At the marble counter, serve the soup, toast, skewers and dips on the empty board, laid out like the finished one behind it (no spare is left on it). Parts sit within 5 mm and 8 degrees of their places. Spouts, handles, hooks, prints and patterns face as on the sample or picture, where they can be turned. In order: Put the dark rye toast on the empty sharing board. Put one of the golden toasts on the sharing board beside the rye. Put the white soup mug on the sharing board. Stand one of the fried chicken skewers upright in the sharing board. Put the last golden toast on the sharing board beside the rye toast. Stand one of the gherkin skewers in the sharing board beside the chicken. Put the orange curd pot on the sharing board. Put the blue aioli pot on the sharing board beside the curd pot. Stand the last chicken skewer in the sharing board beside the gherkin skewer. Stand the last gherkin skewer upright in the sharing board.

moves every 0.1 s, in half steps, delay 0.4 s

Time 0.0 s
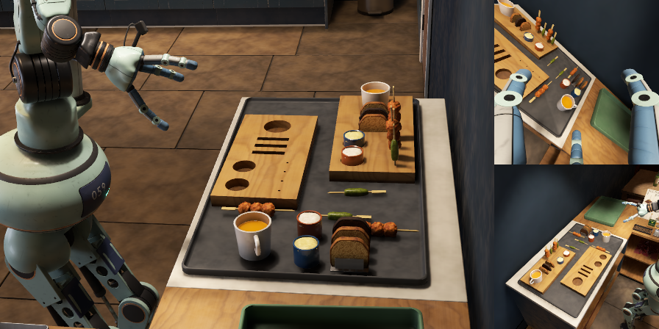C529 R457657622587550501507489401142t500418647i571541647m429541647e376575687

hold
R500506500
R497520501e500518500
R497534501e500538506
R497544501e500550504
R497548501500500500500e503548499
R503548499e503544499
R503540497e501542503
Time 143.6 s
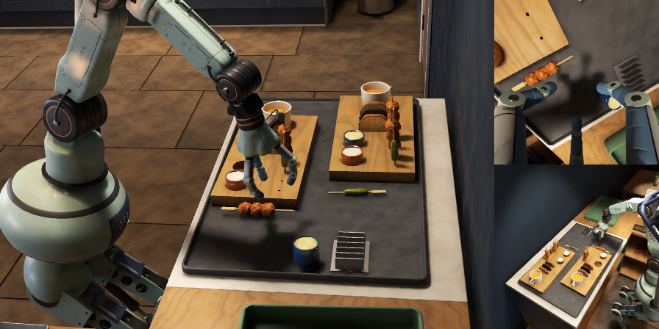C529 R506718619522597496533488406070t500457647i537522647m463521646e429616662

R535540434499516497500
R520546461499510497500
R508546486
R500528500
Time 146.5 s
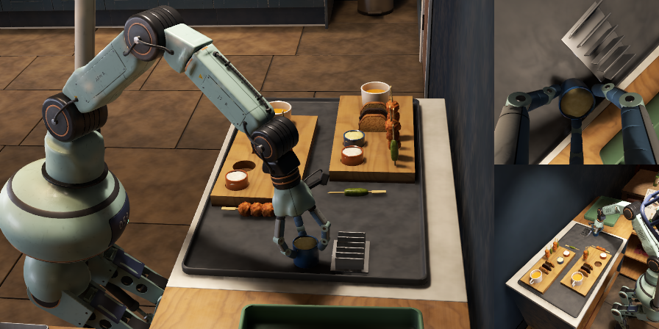C529 R520738593522597490509487401054t500466647i531518647m469518647e446635646

Rt500508498i490495497
hold
hold
R500472500
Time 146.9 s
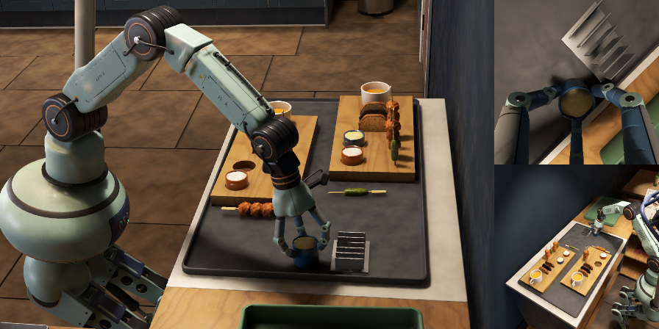C529 R520738593522597490509487401052t500466646i529517646m470517646e446635646

R499442504
R493420517
R488412536
R479426563
R469452587
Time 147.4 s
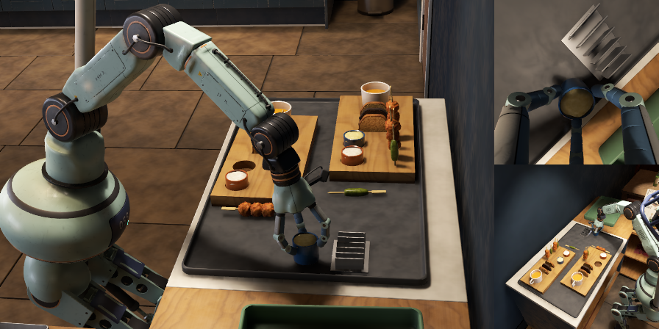C529 R520730593522597490509487401052t500467646i529517646m470517646e444633647

R464472600
R463486604
R463496604501500503500
R463498604
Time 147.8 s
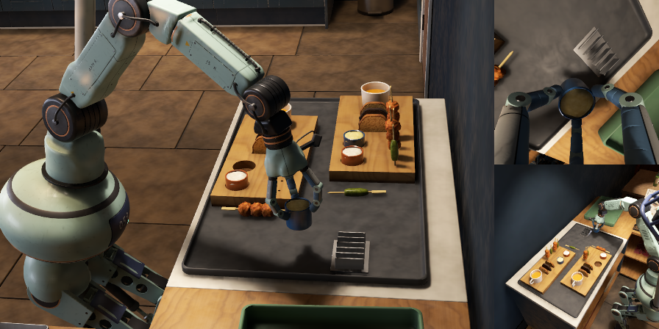C529 R515717606522597489509487401052t500467646i529517646m470517646e435621657

R465500604
R465500604
R464500602
R463500604
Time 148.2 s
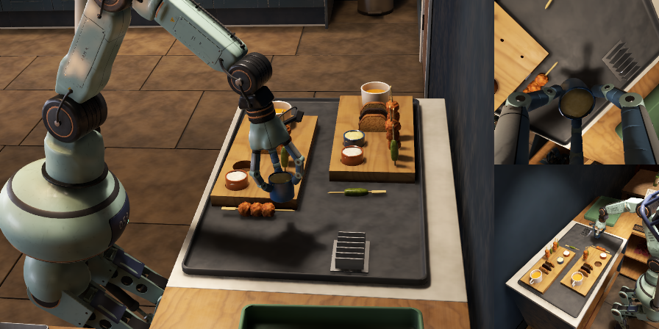C529 R506715632522597489509487401052t500467646i529517646m470517646e425612669

R463500604
R463500604
R465504604
R466512601
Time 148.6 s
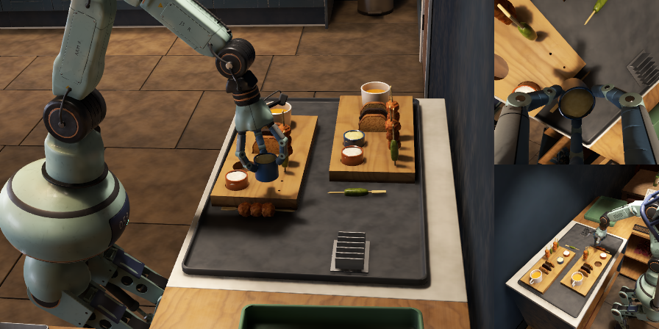C529 R499715652522597489509487401052t500467646i529517646m470517646e415607677

R467528594501500503500
R471544583
R482552551
R493550519
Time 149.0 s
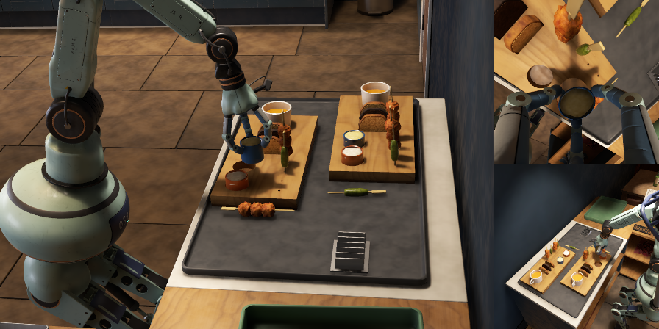C529 R491717675522597490509487401052t500467646i529517646m470517646e407605680

R499532504
hold
Rt500507498i491494497
hold
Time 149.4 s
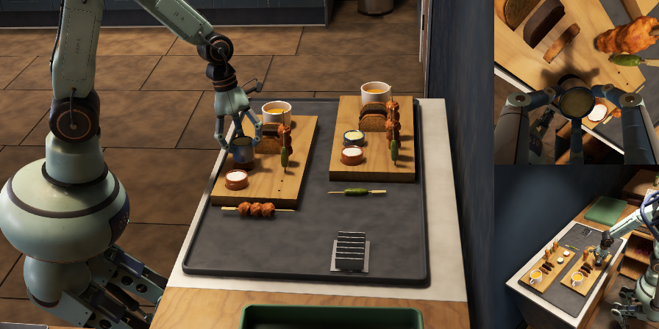C529 R486728687520597490509488401052t500467646i529517646m470517646e412606681

R501500498
R501506498
R500514500501500503500
R500518500
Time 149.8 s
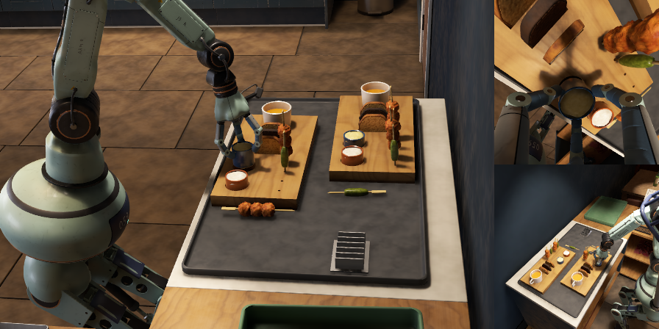C529 R486729687520597490509488401052t500466646i529517646m470517646e413606681

R500518500
R500518500
R500518500
R500518500
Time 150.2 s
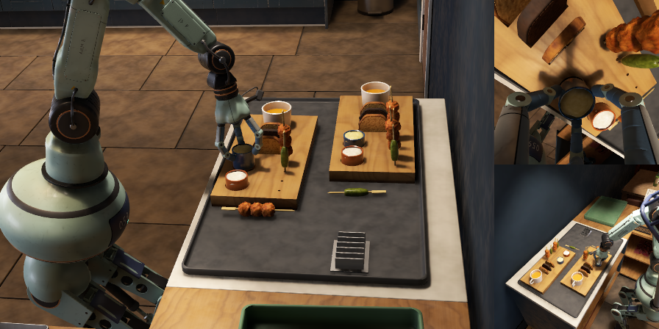C529 R487731687519598491509489401052t500466646i529517646m470517646e415607682

R500516500
hold
hold
hold
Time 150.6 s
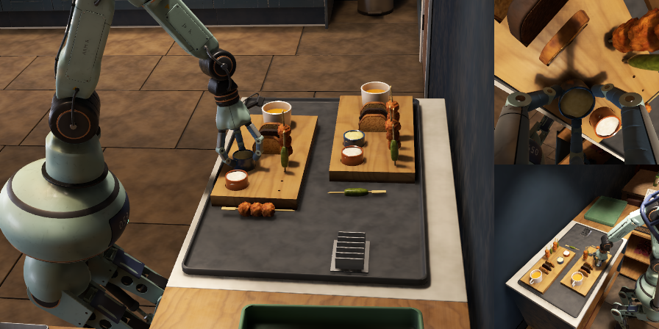C529 R487736687519598491509489401052t500466646i529517646m470517646e418608682

R500502500t500505499i493496499m508496498
Rt500502500i498498500m503499500
Rt500499500i501501500m499501500
Rt500497500i503501500m497501500
Rt500495500i504502500m495502500
Rt500492500i507504500m494503500
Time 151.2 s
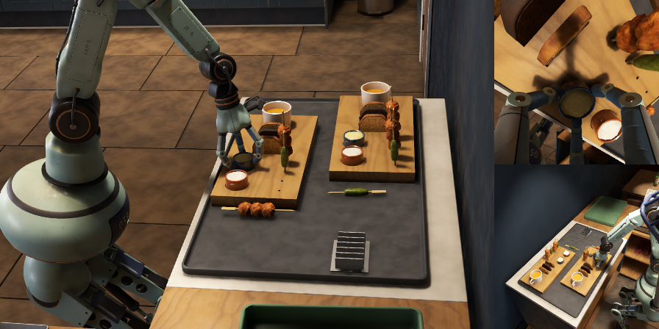C529 R487737687519598491509489401054t500465646i530517647m469518647e419609682

Rt500495500i505503500m496503500
Rt500497500m498502500
hold
hold
R500474500t500502500i497498500m503498500
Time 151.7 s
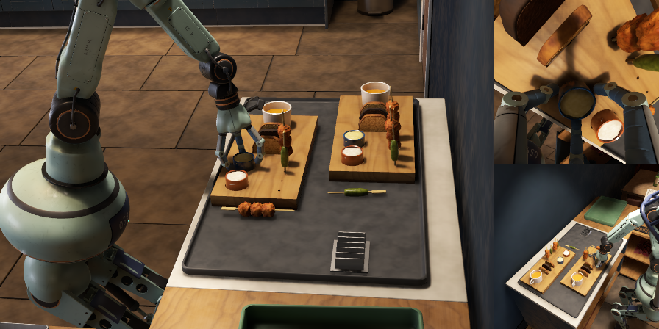C529 R487737687519598491509489401066t500459646i535520647m464520647e420609682

R501448498500496500500t500506499i492496498m507496498
R503442488497478501500t500502500i498499500m502498500
R508448475497458503500t500505499i494497499m506496499
R512460466496448505500t500499501i502501501m498501501
R514474460494444504500
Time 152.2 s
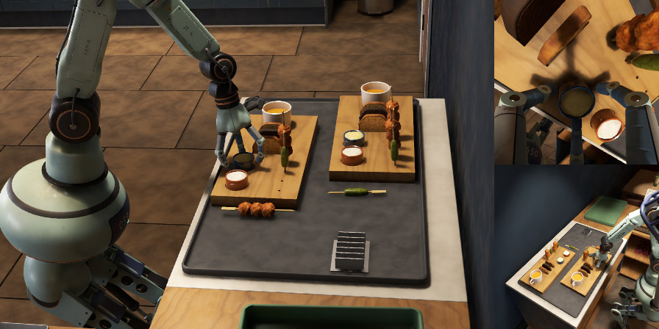C529 R487733687519598491510489401065t500459646i535520647m465520647e415607682

R511484461494442504500
R513488462494442504500t500499500
R510492463494444504500
R512494464496442505500
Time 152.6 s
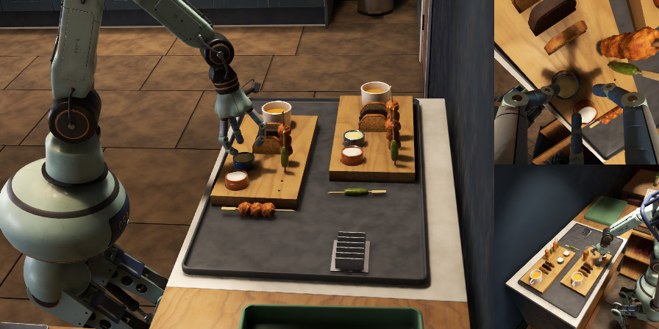C529 R489722679520598494545486412058t500462647i532518646m468518646e409605680

R512496464496442505500
R512498466495442502500
R509498467495442502500
R509498467494442504500
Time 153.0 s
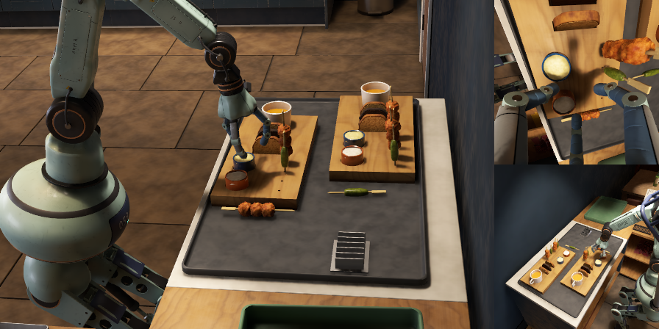C529 R491720671518598499578485440061t500461647i533519647m467519647e411606679

R509500467494442504500
R511500468495444502500
R511500468495444502500
R511500468494442504500
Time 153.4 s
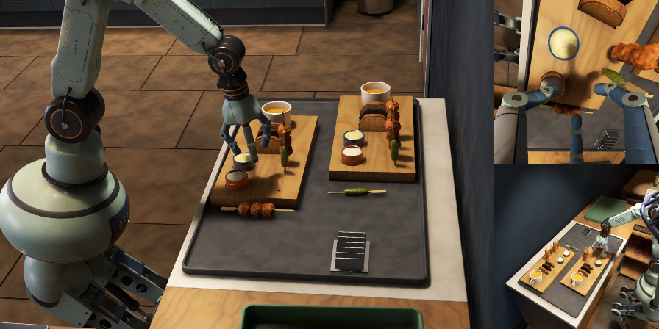C529 R493719665516599502596485474061t500461647i533519647m467519647e414607677

R511502468494442504500
R511502468495444502500
R512504466495444502500
R510504465494444504500
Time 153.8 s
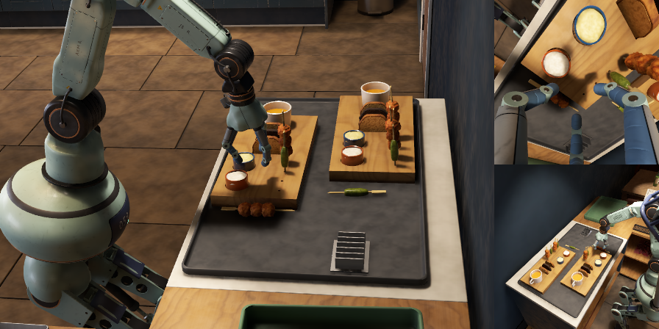C529 R495719657512599504598487518061t500461647i533519647m467519647e419609675

R512506464494444504500
R513508462494442504500
R511512461494442504500
R511516461495442502500
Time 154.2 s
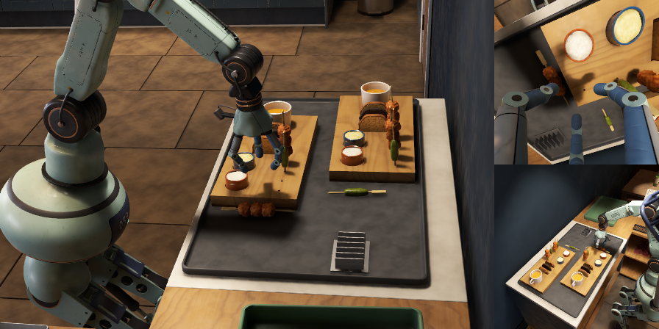C529 R498720650508600504581491557061t500461647i533519647m467519647e424611672

R510526463495446502500
R510536470495450502500
R506542481497464503500
R503542493497480501500
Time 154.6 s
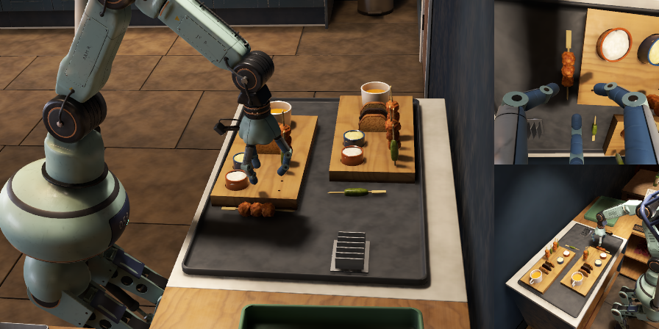C529 R500722642503600502549497587061t500461647i533519647m467519647e430615668

R500526500498492499500
hold
R498500499500500500500
R500500500
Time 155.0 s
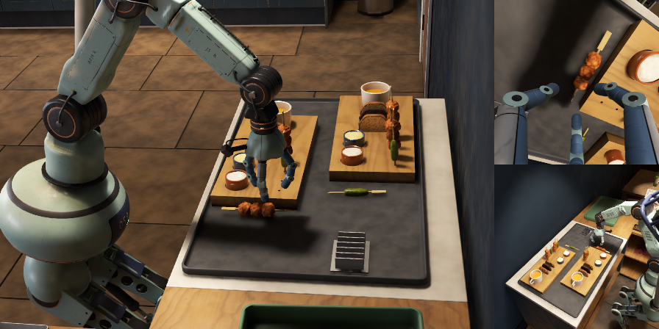C529 R502731636501600499518501598061t500461647i533519647m467519647e436619665

R500502500
R499514502
R497524501
R500528500
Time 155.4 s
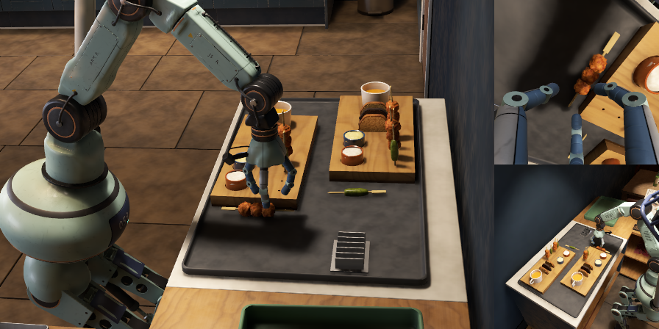C529 R502732636501600499517501599061t500461647i533519647m467519647e436619665

R500522500
R500512496
R497504492
R498504488
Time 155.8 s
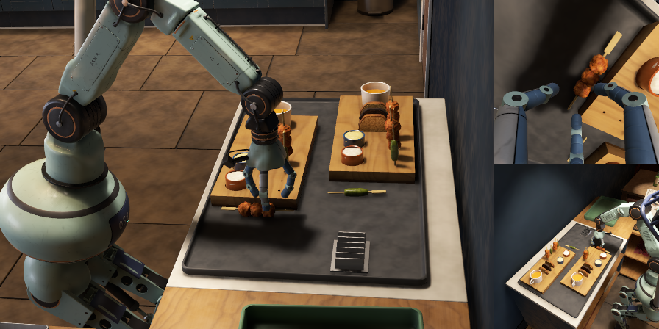C529 R501736636501600499517501599061t500461647i533519647m467519647e438621664

R498504488i502499500
R499498491
R499490493i502498501
R498488488
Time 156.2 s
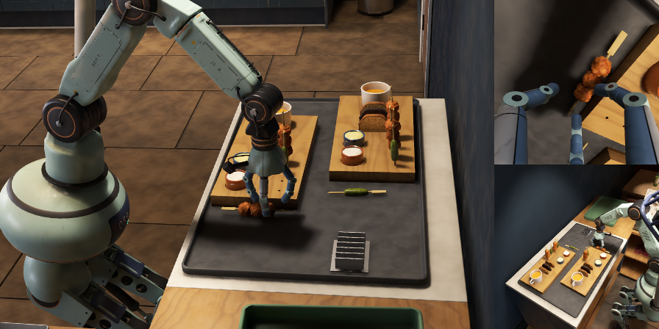C529 R501738635501600499517501599061t500461647i533521646m467519647e439621664

R497490486i499500500
R498496488i499500500
hold
R500500500
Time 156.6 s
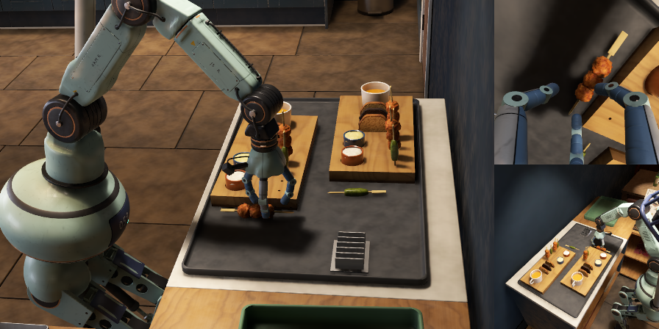C529 R501736633501600499517501599062t500461647i535519647m467519647e438621663

hold
hold
R502506501
R504514501500498500500
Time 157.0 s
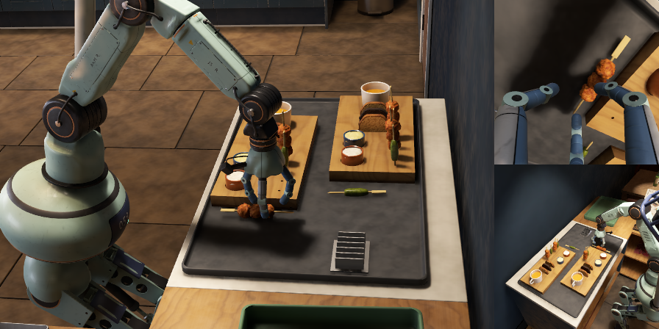C529 R501736631501600499517501599062t500461647i534519647m467519647e438621663

R502514501
R500510500
R499506493
R499506487
R499506482
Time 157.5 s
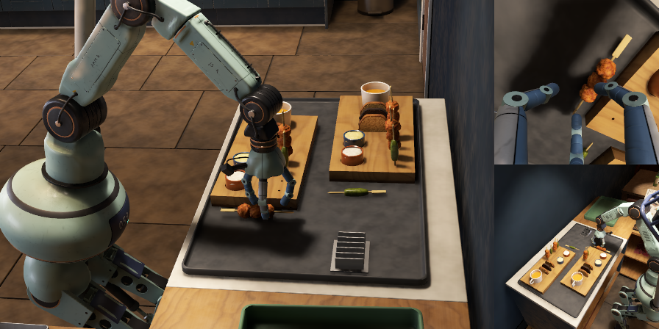C529 R501738631501600499516501599062t500461647i534519647m467519647e439622662

R497506480
R497506480
R496506483
R497496492
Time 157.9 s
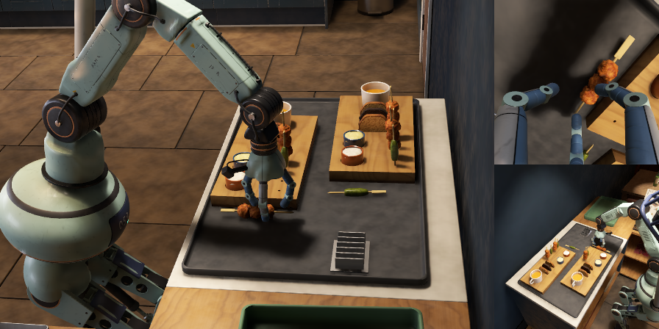C529 R501738630501600500516500599062t500461647i533522646m467519647e439622661

R494488504
R486488518
R480494529
R475498535
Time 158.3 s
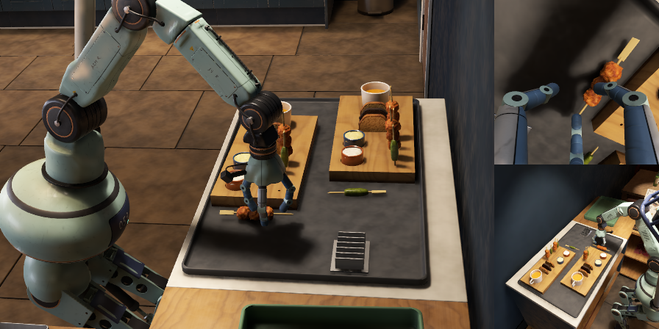C529 R500738626501600499516500599061t500461647i534519647m467519647e439623660

R475500535
R479500530
R481500525
hold
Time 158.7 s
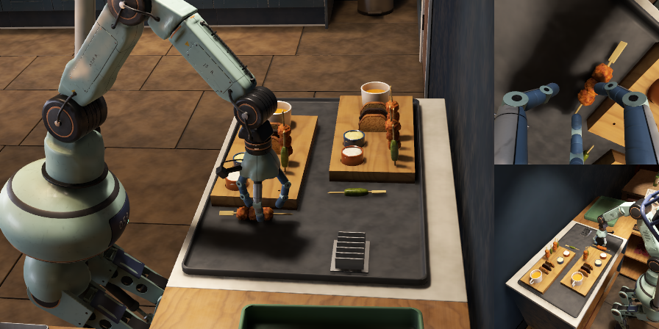C529 R496736632501600499516501599062t500461647i534519647m467519647e435619664

R499500504
hold
hold
R501506503500496500500
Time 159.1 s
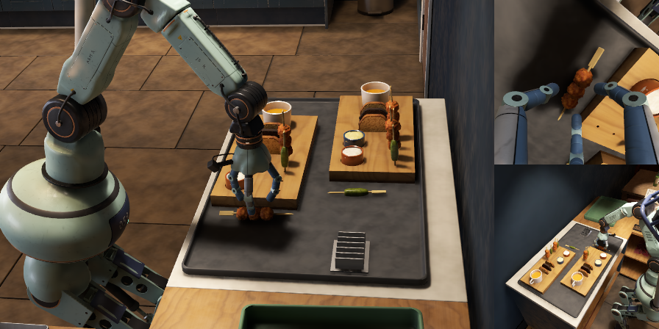C529 R492736637501600499516501599062t500461647i534519647m467519647e432617666

R500512504500494500500
R500522504500494500500
R499528502
R500530500
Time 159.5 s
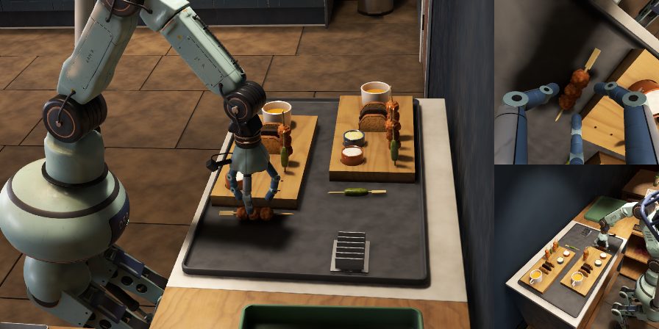C529 R492737637501600499515501599062t500461647i534519647m467519647e433617666

R500524500
R500512500
R498504499
hold
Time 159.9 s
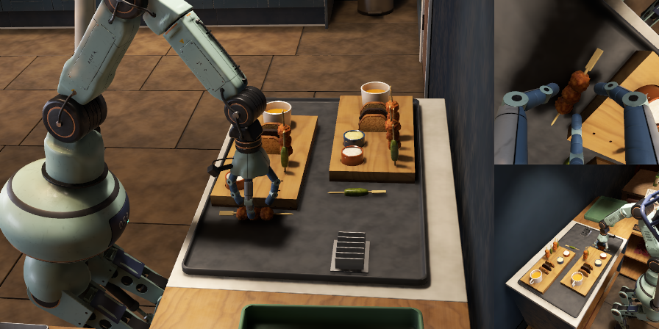C529 R492742638501600499512501599062t500461647i534519647m467519647e435619665

R500500500
Rt500505500i495498500m504498500
hold
Rt500505500i495498500m504498500
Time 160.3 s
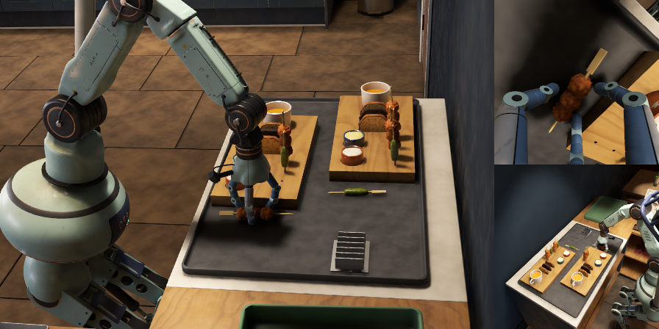C529 R492744637501600499512501599062t500461647i534519647m467519647e436620665

Rt500505500i495497500m504497500
Rt500505500i496497500m504497500
Rt500505500i496497500m504497500
Rt500499500i500499500m504497500
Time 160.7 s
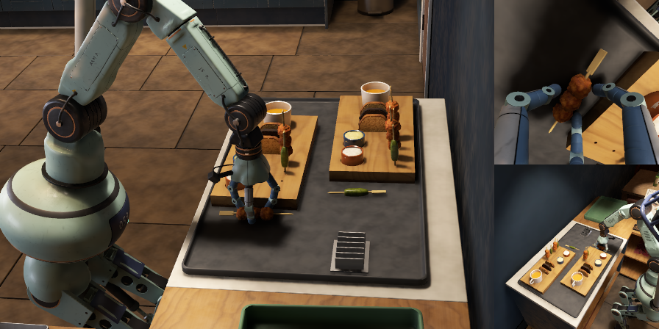C529 R492744638501600499512501599052t500466647i529517647m470517647e436620665

Rt500499500m505497500
Rm505497500
Rt500506499i495497499m502498499
Rt500509498i493496498m503497498
Rt500508498
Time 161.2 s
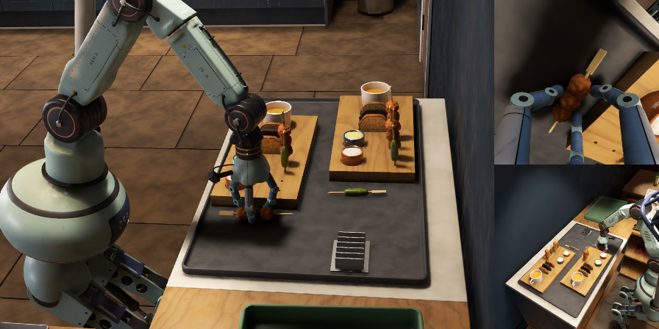C529 R492744638501600499512501599047t500467647i527516647m475515647e436620665

Ri496495498m503496498
Ri498495499
hold
R500496500
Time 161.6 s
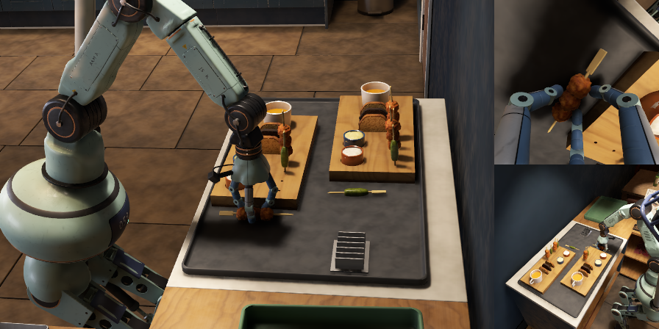C529 R492744638501600499512501599042t500469647i524515646m476515647e436620665

R500474500
R500452500504504500500i499495499m501495499
R502442501516516502500
R504444501529528507500
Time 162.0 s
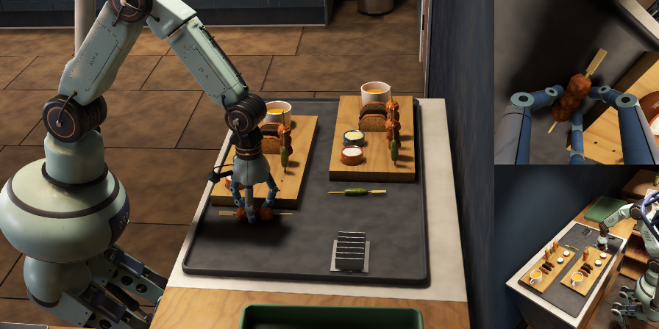C529 R492744638501600499512501599042t500469647i523515646m477515646e436620665

R508448501539534509500
R507456503542538508500
R506462502542538508500
R506466502541538510500
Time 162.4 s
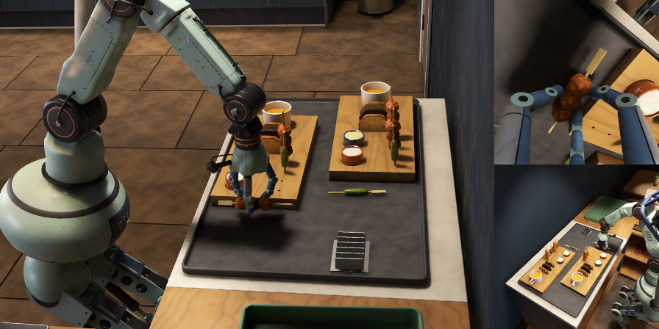C529 R492734638500600507520493598042t500468647i524514646m477514646e432617664

R506470502539538509500
R505470504542538508500
R504472506542538508500
R506474507542538508500
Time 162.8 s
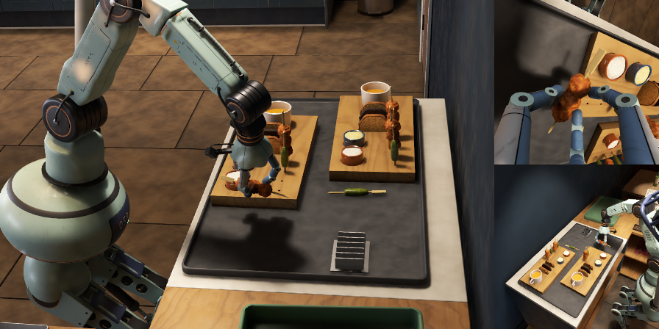C529 R494724640500591541551465579042t500468647i524514646m477514646e434620657

R507476509542538508500
R508478512540538507500
R509482514541538510500
R510484517541538510500
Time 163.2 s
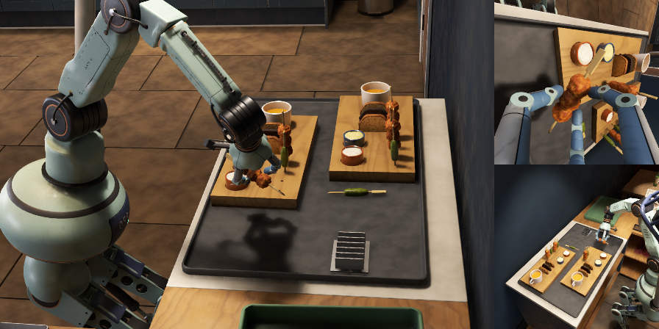C529 R495718641509577563570450551042t500468647i524514646m477514646e435623650

R512488518542538508500
R513492522542538508500
R512494524540538507500
R513496527540540507500
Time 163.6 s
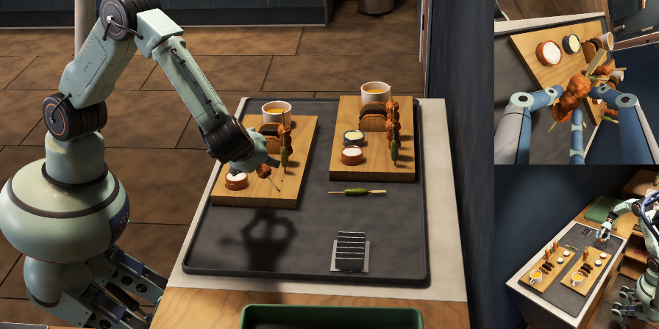C529 R497712645525556579583446512042t500468647i524514646m477514646e434625646

R515498527539538509500
R516502530541538510500
R518504531540538507500
R519506533540538507500
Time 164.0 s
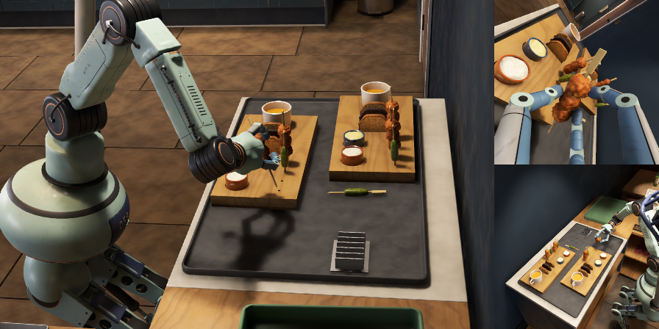C529 R501710651549530582583456466042t500468647i524514646m477514646e434626644

R520510536540536507500
R520518536536534508500
R514528525526524506500
R504530510514512503500
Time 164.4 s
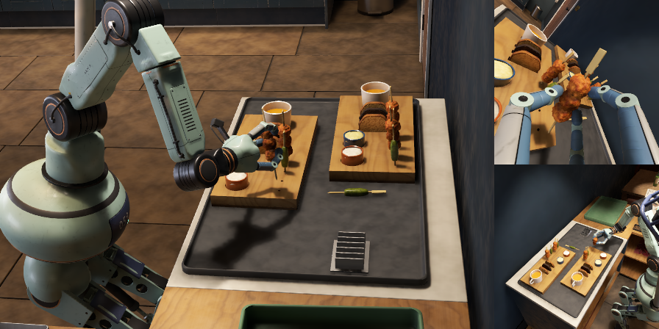C529 R506710657570509570570477433042t500468647i523514646m477514646e437627646

R501522503
R502510501502502501500
hold
hold
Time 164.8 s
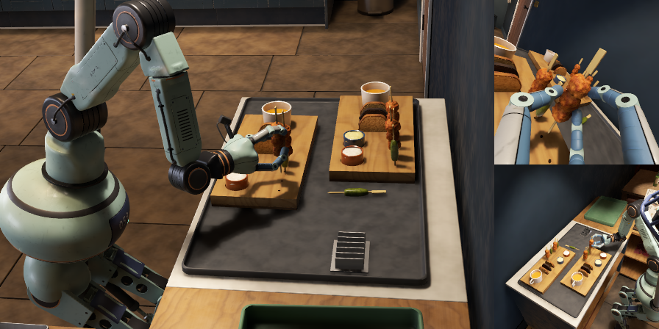C529 R509714662581500558558494419042t500468647i523514646m477514646e443632646

R500500500
hold
Ri500496499m500496499
R498506499t500506499i500497500m499497500
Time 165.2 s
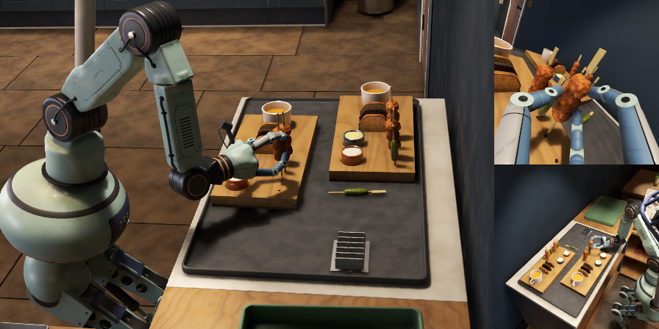C529 R509716663582500557557496418042t500468647i523514646m477514646e444633646

R498510499501500498500t500505499m499498500
R500514500i501498500
R500514500t500504499m499498500
R500514500502500501500
R500512500i501498500m499499500
R500508500
Ri501499500
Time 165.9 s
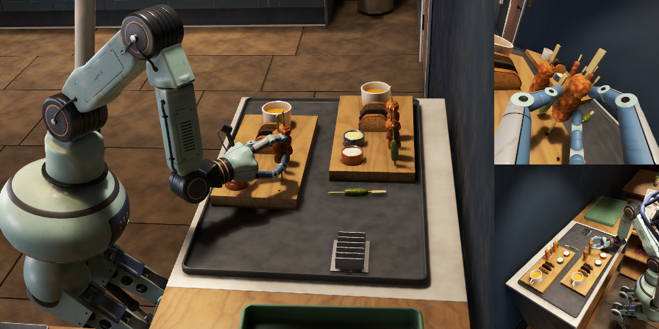C529 R509719663582499557557496418042t500468647i524515646m476514646e445635645

Ri500499500m500499500
hold
Rt500503499
R501506498
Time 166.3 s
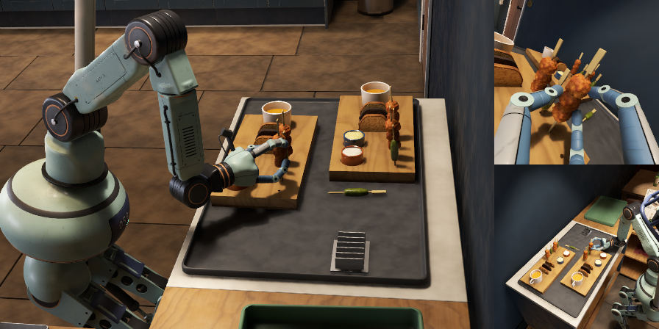C529 R509721662582499557557497418043t500468647i524515646m476515646e447637644

R501510496
R503512497
R503514497
R501514496
R501512496
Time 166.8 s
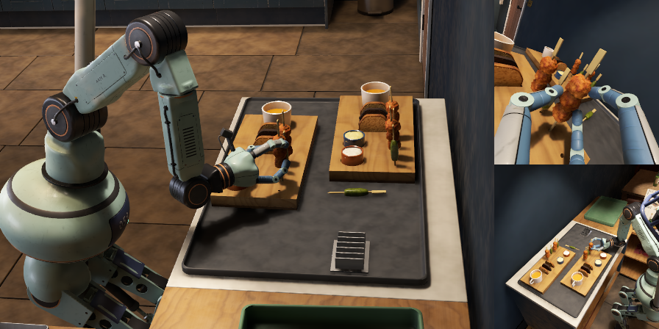C529 R509722662582499557557497418043t500468647i524516647m476515646e447638643

hold
R501502498497500501500
hold
hold
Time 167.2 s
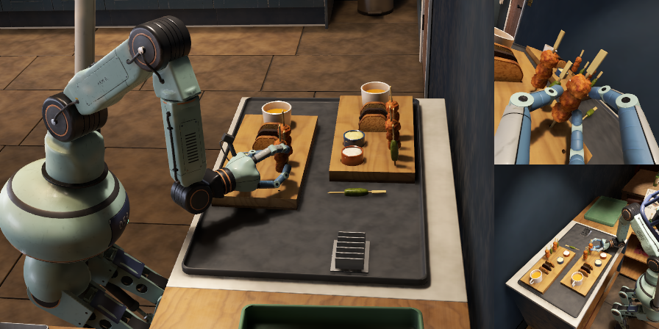C529 R510725662582499557557497418043t500468647i524516647m476515646e449641642

hold
Rt500501499i503499500m498501500
Rt500496499i507502500m493504500
Rt500493499i510504500m490505500
